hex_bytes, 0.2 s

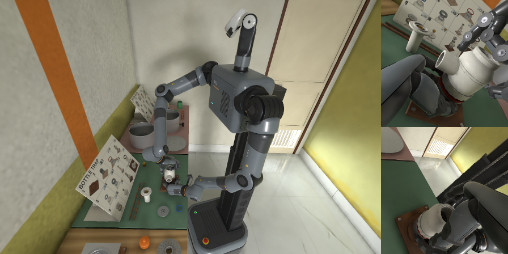R -99 800 745, 1 100 0, 85 -1 52, 77, tips 17 0 124, 28 93 125, 6 93 125, -13 40 67. L -95 889 735, -28 38 88, 93 -12 35, 35, tips 17 -12 124, 27 -82 125, 6 -45 63, -14 -42 57. Base. Camera 930, 2 54 84, 100 -4 0

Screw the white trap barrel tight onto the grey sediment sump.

8048018047FD7F88285138008658007F279680080079C800800800800800800800800800800CB7800800800800800800800800800800800800800800800
